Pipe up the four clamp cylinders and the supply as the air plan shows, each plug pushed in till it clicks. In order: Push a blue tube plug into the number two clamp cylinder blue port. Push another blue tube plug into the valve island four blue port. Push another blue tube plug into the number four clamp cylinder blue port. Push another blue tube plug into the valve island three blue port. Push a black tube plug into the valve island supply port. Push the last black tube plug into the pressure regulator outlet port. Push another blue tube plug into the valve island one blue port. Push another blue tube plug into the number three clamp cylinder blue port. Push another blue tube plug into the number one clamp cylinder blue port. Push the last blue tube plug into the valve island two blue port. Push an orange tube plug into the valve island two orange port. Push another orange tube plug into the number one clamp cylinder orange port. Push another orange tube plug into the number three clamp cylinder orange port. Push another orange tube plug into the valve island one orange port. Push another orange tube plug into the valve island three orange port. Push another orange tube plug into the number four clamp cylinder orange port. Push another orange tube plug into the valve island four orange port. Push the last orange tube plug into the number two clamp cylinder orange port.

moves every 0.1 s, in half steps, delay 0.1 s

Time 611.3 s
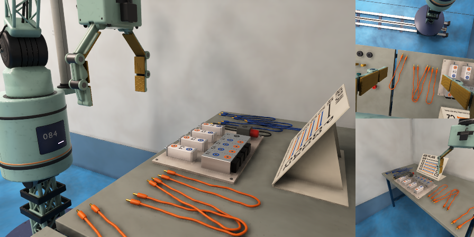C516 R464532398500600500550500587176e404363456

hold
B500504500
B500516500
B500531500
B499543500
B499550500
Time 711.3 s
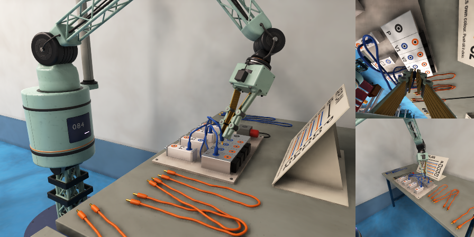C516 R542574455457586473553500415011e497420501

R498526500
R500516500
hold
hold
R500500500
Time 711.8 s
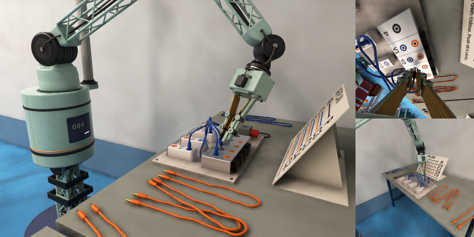C516 R542578455455585473553500415011e499423501

R500488500
R500478500
R500474500
R500484500
R500494500
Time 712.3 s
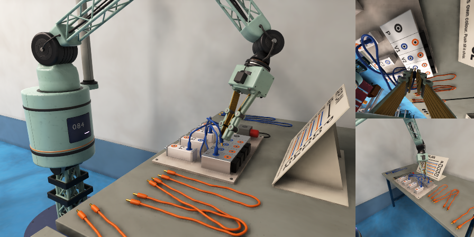C516 R542574455457586473553500415011e497419501

hold
hold
R500508502494500506500
R500514502488500512500
R502518502484500514500
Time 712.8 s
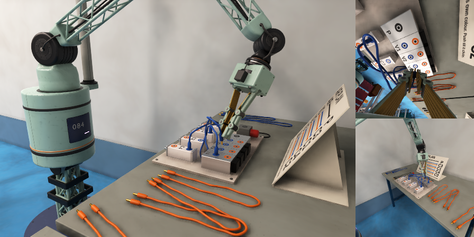C516 R542574455455585472553500415011e497420502

R500516502484500514500
R500514500
R500512500
R500514500
R500516502
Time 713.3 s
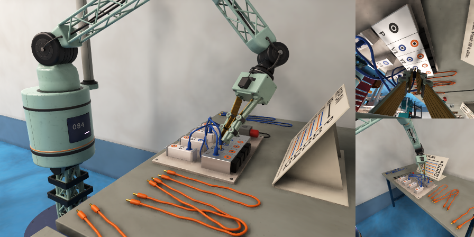C516 R542578456448578465552497415011e504430505

R500512500
R498506500
hold
hold
R500502502508500488500
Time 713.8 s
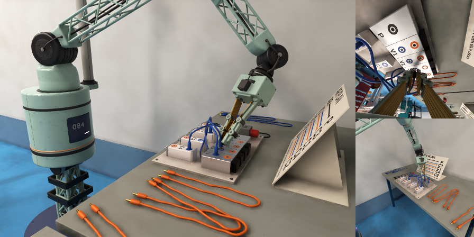C516 R542580456448578465553496415011e504430505

R500502502516500476500
R498498502523500468500
R498500500523500470500
R498504498516502484500
R500510500
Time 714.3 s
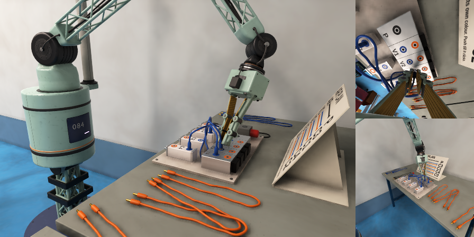C516 R542580456466591475553496415011e494416500

R500516502
R500522502
R498520502
hold
hold
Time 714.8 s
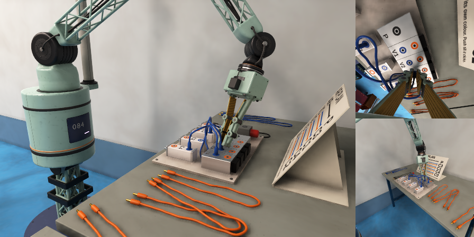C516 R542581456466591476552497415011e494417499

R498506500502500500515
R498498500502500500508
hold
hold
R500498500
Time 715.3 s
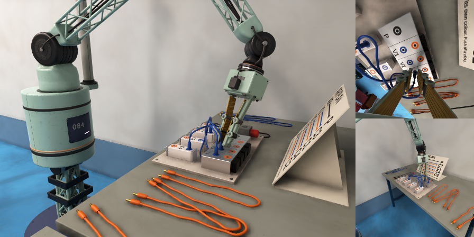C516 R542581456466591477552498415020e494417499

hold
hold
hold
R506484504
R514462510
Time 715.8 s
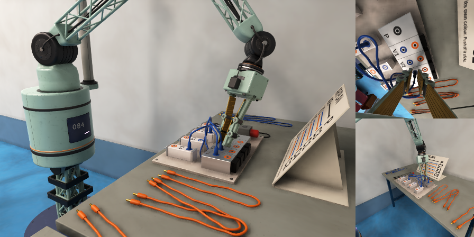C516 R542579456466591477552498415020e494416499

R524432518
R532412521
R536400525
R535402527
R529420535508492502500
